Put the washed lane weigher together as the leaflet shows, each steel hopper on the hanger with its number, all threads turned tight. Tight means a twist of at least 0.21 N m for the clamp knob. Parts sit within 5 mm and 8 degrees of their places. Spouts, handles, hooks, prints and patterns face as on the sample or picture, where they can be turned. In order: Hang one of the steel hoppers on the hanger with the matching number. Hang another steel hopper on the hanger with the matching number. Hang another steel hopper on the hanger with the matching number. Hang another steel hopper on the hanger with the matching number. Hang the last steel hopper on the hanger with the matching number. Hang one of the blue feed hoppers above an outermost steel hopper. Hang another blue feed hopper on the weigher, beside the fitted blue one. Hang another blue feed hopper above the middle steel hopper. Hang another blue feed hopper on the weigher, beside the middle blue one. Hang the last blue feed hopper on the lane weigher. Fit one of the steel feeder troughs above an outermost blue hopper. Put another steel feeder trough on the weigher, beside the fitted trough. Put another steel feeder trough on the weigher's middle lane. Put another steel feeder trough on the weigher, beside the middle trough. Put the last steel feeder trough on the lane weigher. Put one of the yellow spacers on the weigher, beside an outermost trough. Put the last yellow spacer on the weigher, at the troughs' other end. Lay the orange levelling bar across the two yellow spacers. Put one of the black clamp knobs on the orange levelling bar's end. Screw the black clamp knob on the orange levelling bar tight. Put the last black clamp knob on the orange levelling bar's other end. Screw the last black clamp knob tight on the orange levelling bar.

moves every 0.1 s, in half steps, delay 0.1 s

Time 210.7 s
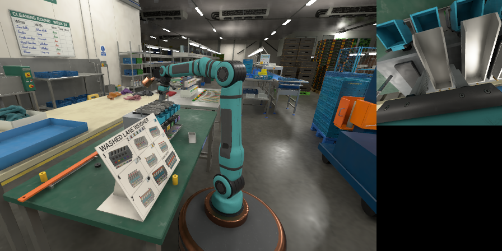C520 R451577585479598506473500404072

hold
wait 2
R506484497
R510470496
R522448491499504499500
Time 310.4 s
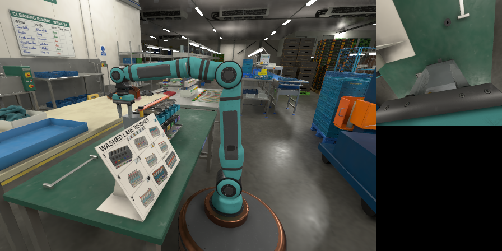C520 R409582492501600500402500521053

R419598417499444501500
R424606423499448501500
R431614430499452501500
R441618440500460503500
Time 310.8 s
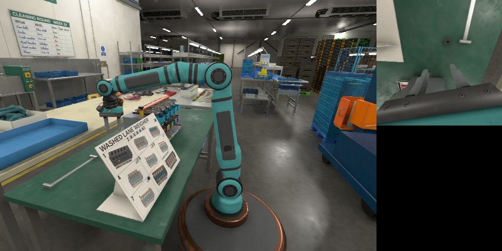C520 R397597480501600500400501491053

R451618450501466501500
R464598463501476501500
R477572475500482500500
R488542484499490501500
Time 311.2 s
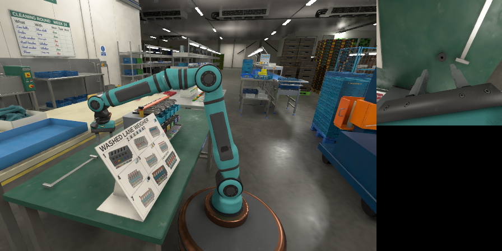C520 R389615472500600500404500474053

R496520493
hold
hold
hold
